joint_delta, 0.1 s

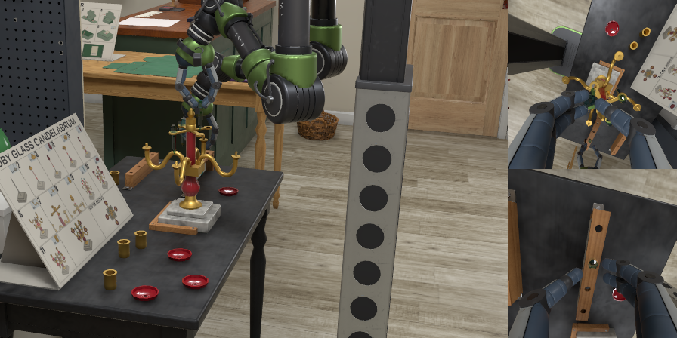R joints 24 -11 96 25 -59 133, 409 -332 848, -9 -2 -100, -96 -25 9, 27, tips 0 -22 145, 12 22 147, -12 22 147. L joints -48 -12 134 -31 -102 -130, 312 33 1067, -9 -2 -100, 96 25 -9, 8, tips 0 12 146, 12 -13 146, -12 -13 147. Torso joints 778. Base. Camera -165 1730 1491, 19 -93 -32, -98 -21 3

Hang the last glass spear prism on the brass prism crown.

R500500500500500500501i500500500m500500500 L503498494504506502492t500495498i500504499m500503499 B500500500
